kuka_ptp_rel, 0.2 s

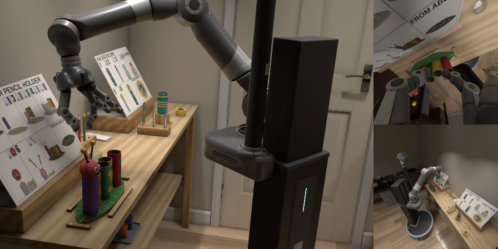R joints -44 35 26 76 -36 97 120, 319 525 218, -19 -8 -98, 15 -99 5, 25, tips 0 -25 176, 30 125 157, 0 23 178, -30 125 157. Torso joints 666. Base. Camera -850 1088 612, 73 -62 -29, -63 -77 4

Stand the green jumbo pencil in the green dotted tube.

PTP_REL {A1 3.18, A2 -0.64, A3 -1.78, A4 -0.47, A5 -0.26, A6 0.15, A7 -2.18}
